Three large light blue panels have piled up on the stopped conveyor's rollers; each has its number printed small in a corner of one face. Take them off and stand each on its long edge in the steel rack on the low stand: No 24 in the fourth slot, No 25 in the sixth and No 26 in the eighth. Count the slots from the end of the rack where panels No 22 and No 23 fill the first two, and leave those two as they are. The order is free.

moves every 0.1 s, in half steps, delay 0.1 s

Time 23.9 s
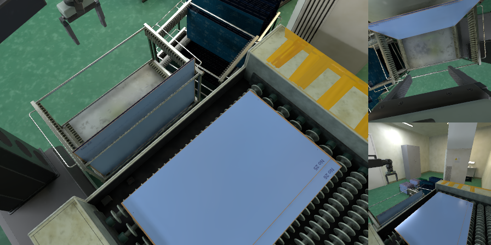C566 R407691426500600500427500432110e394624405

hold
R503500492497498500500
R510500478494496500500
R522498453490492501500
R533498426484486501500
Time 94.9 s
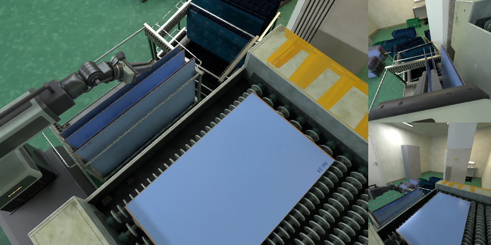C566 R459724413563557554567497426012e398686360

R586466443493514474500
R589466438490516474500
R587468432486516475500
R585470427484516477500
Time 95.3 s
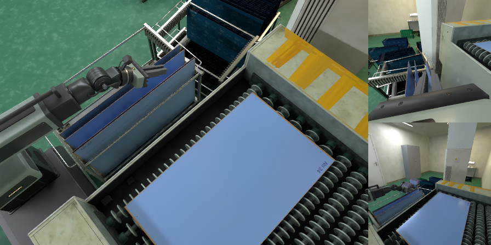C566 R476717402576546545558482421012e406686356

R581470426483518478500
R580468424481518476500
R577468421480520478500
R573468420478520479500
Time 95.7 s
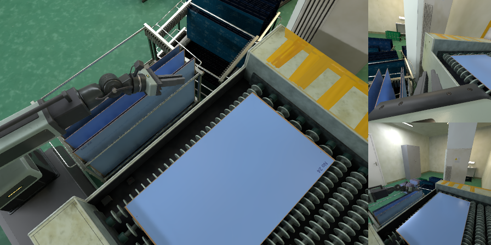C566 R495711386588537531544463418012e415686352

R570468414477520481500
R566468412475522482500
R562470411475522485500
R559476411475522488500
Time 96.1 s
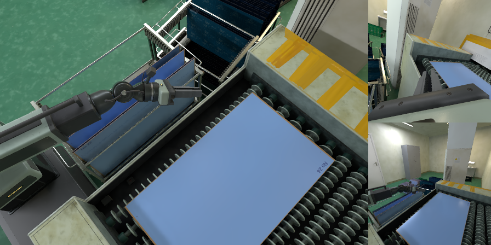C566 R510704368595527512526444421012e424686347

R555484406472524493500
R551492402470526497540
R544496403472526502540
R541498403471526504540
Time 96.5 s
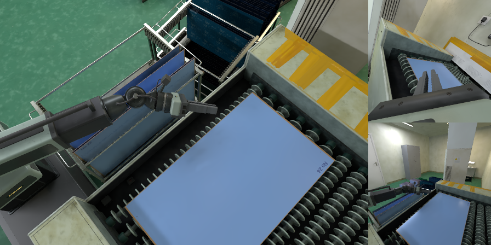C566 R522701348597523491511428432012e435686343

R537500404470524506540
R534500401470526509540
R530500405471526510540
R527498408473524511540
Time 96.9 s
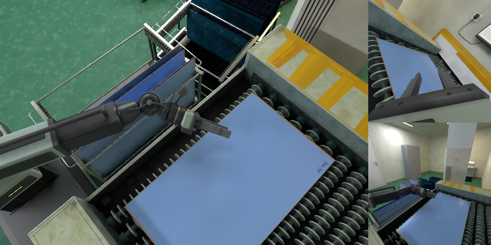C566 R530701327592523469503415448052e445686338

R521498410474524513540
R518498410474526513540
R515500413474526516518
R512500416476524519500
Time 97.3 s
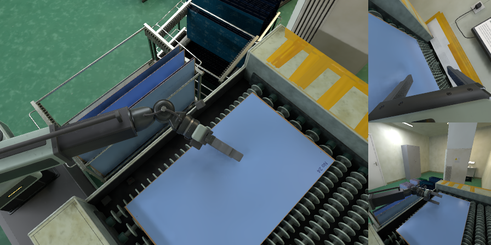C566 R536701307583522449504406465106e456686333

R508500422479524516500
R506496429479522516500
R505494449484516512500
R503496468491510508500
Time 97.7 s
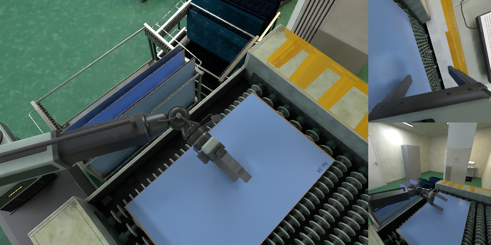C566 R538701290570522432512403480110e467686328

R501498486496506504500
hold
hold
hold
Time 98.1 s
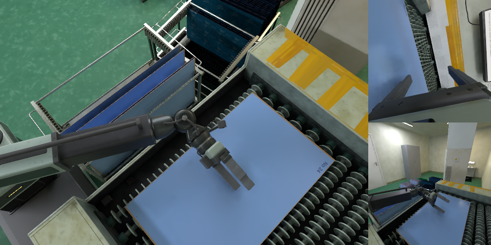C566 R538701286566522428515402484110e470686327

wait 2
R501506499501500501500
R503514497506500503500
R503522494508500506500
R503524494508500509500
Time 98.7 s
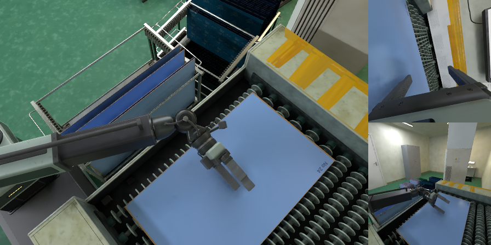C566 R539703285565525428516403482110e471686327

R503522497507500507500
R500518500507500505500
R490512509
R478510526503500503500
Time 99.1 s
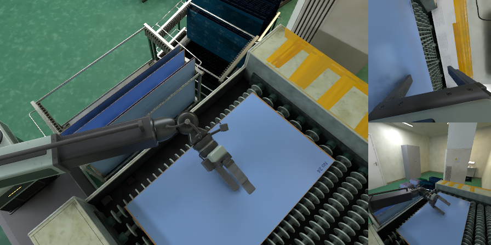C566 R539706285564530429520405478108e472686325

R458510549
R446512563
R442510567
R443510565
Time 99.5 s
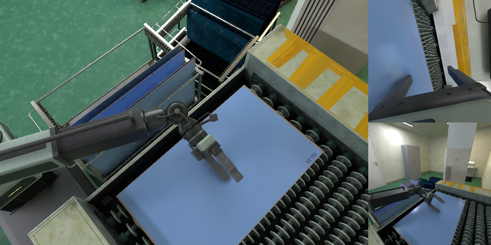C566 R530706294564530429520405478108e465686332

R443510565
R442510567
R442510567
R443510565
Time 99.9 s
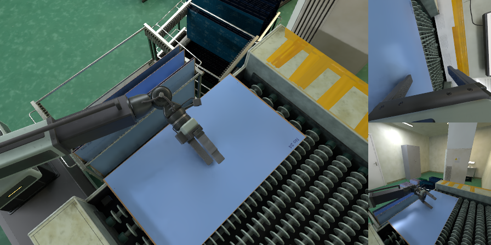C566 R517706308564530429520405478108e453686344

R446508565
R449504563501500501500
R460492548497500497500
R469480534493498493500
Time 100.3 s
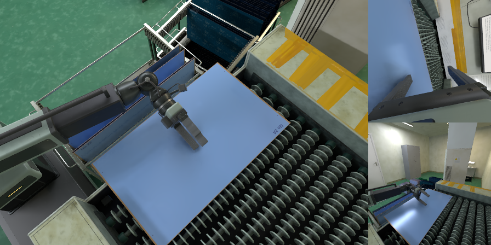C566 R506705321564529429520404479109e443686355

R464476538493498493500
R454482550495500494500
R442490567
R433496575
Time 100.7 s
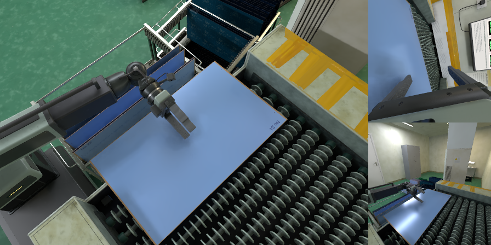C566 R497701331566523428515403483110e434686363

R429498576
R429500576
R430500577
R431502576
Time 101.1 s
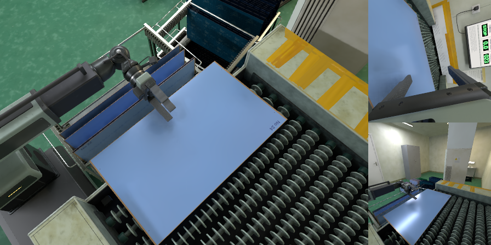C566 R481701348566522428515402483110e421686377

R433502575
R439508567503500503500
R461532541509500510500
R488554514518502516500
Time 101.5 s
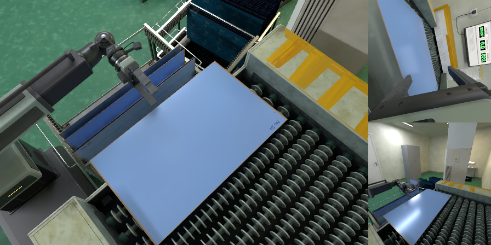C566 R468702363566524429516403482110e408686391

R504570496525502521500
R515578484527500524500
R528578469527500527500
R536572462526500525500
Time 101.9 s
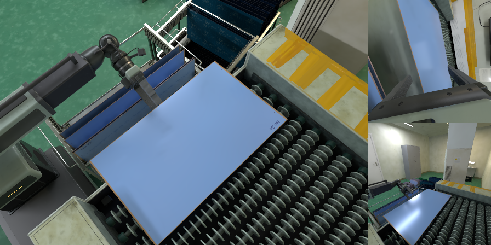C566 R469717361559547434531412465110e411686388

R531556466523500519500
R521538475516500512500
R510520488510500508500
R503508497
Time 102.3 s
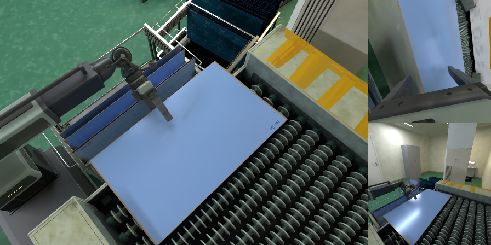C566 R475728355552562442541422453110e421686378

hold
hold
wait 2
R510498488
R521496475499500499500
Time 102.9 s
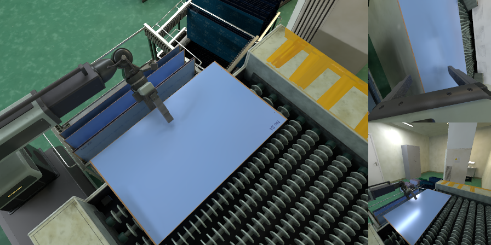C566 R476728354552563443542422453110e422686377

R531494466
R537490461497500497500
R534482463493500495500
R522474474489500491500
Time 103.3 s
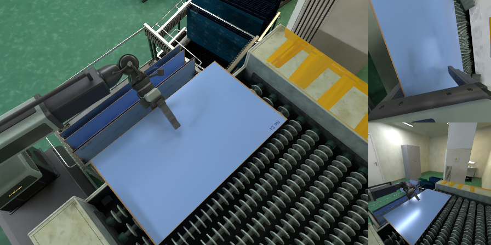C566 R483727346553561441541421455110e427686371

R512462486485500487500
R503452494482500484500
R500446500481500482500
R499444501481500482460
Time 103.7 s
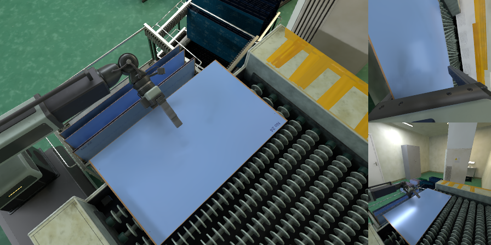C566 R485718344559548435532412464110e427686372

R499442501481500482460
R499444501482500484460
R497454503485500487500
R497466503489500491500
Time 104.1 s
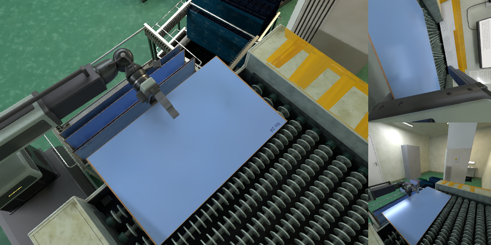C566 R485708344563532430521405476110e423686375

R499480501495500494460
R500494500499500499460
R500500500500500500460
R499502499501500501470
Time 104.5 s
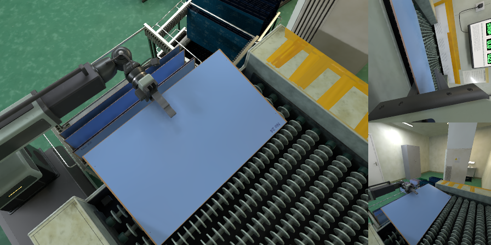C566 R485703345565525428517403482017e422686377

hold
hold
hold
R500486500
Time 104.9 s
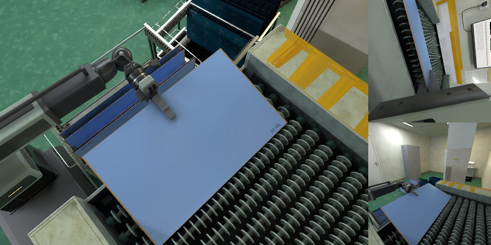C566 R485705345564528429519404480001e422686376

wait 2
R500482500
R500476500
R497470500
R497462500e496480501
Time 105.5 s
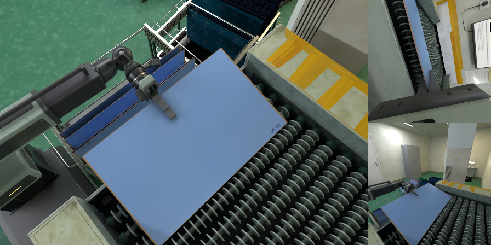C566 R485704345564528429519404479001e423685376

R500456500e497474503
R500446500493500493500e497466503
R499440499e494464503
R497436500493500493500e494460503
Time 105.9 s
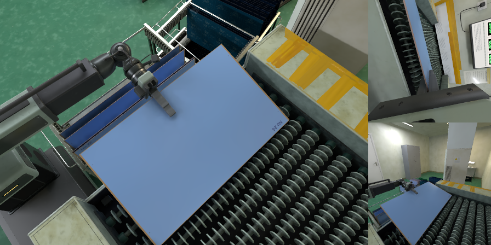C566 R485698345564527429519404480001e422679376

R500436500e497460503
R500436500e497458503
R499438499e497456500
R499440499e497456500
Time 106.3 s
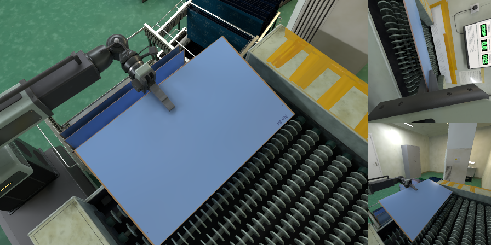C566 R485687345565526428517403481001e422670376

R500438500e499456501
R500436500495500494500e497456503
R497438500e496458501
R497440500e496458501
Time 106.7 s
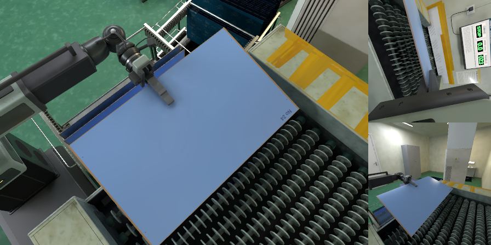C566 R485677345565525428517403481001e422660376

R499444499e499458501
R500442500e499460501
R500440500e499458501
R499442499e499456501
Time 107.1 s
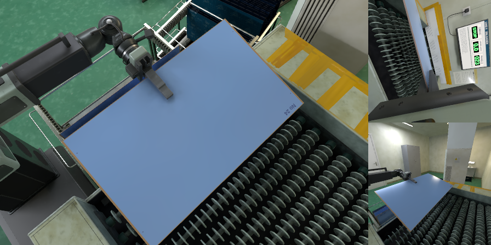C566 R485667345565525428517403481001e422650376

R499444499e497460500
R500442500e499460501
R499442501e499458501
R497444500e497460500
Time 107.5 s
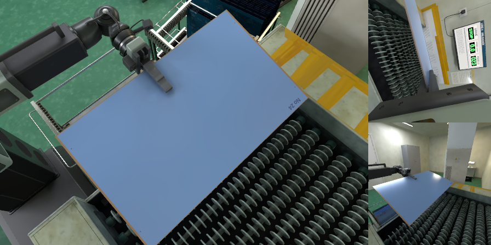C566 R485658345565525428517403481001e422641376

R499446499e497460500
R500442500e499460501
R500442500e499458501
R499444499e499458501
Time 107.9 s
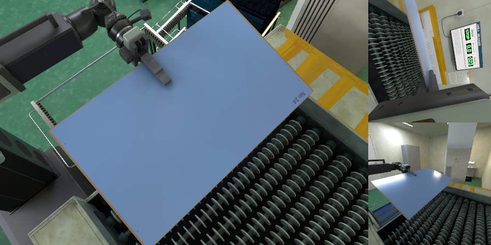C566 R485649345565525428517403481001e422632376

R499442499e497460500
R499440499e499458501
R497440500e497458503
R499440501e499458501
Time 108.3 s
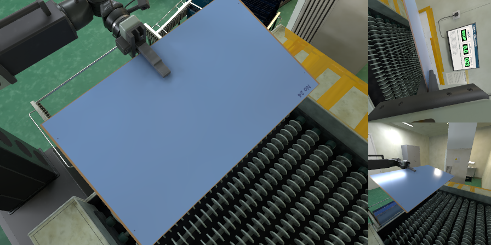C566 R485640345565525428517403481001e422623376

R500440500e499458501
R499442499e499458501
R499444499e497458500
R499442499e499460501
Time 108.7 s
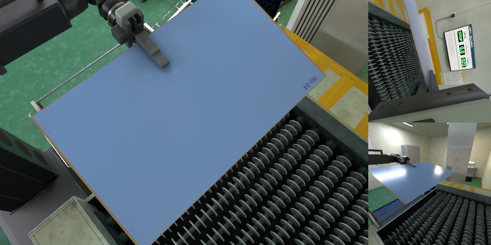C566 R485630345565525428517403481001e422613376

R500440500e499458501
R500442500e499458501
R497444500e499460501
R497444500e497460500
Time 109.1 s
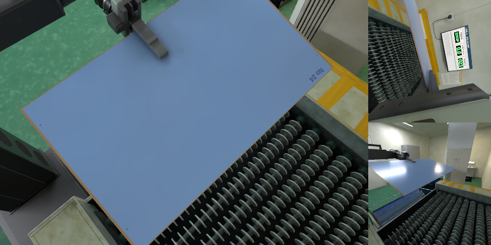C566 R485622345565525428517403481001e422604376

R499442499e499458501
R499442499e499458501
R500446500e499458501
R499452501e499462501
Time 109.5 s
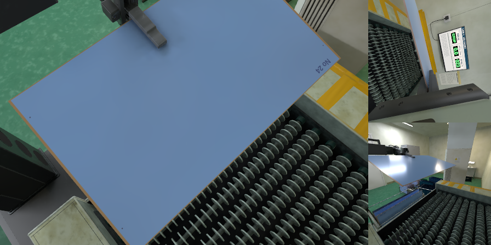C566 R485612345565525428517403481001e422595376

R497458500e499464499
R499464499e499466499
R499470499e500474497
R500476500e500482500
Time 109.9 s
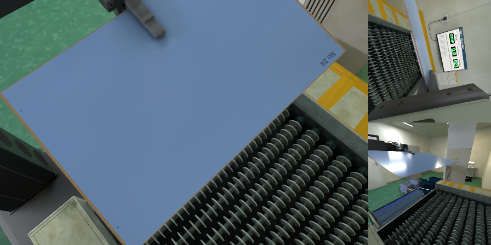C566 R485605345565526428517403481001e422588376

Re500488500
Re500492500
Re499492499
Re499492499
Re499492499
Re499492499
Re499492499
R497490500496500496500e499490499
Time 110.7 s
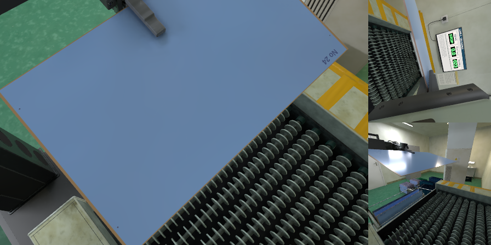C566 R485604345565526428517403481001e422587376

R497496500499500499500e500490497
R497508503501500501500e503490497
R496522504505500506500e504490496
R493538507512500510500e505490493
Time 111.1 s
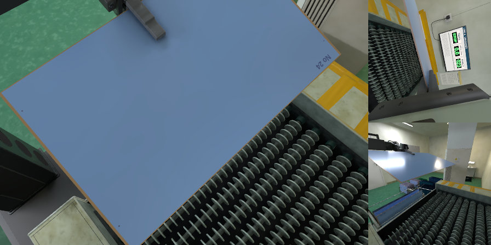C566 R484608345564531430521405477001e422587376

R490548512518500514500e506488492
R484554518518500516500e507490493
R481552520519500518500e507490493
R479552525520500517500e506490492
